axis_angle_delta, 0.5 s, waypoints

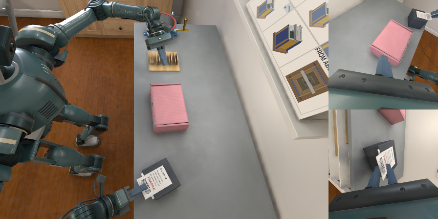R 482 -331 94, 74 39 -55, 49 25 84, 19. L 570 203 168, 33 -66 -68, -90 -44 0, 0. Base. Camera 494 -372 795, 10 46 -88, 99 -2 10

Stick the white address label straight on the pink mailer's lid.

right position: 0.0 0.0 0.0; gripper: 1.2
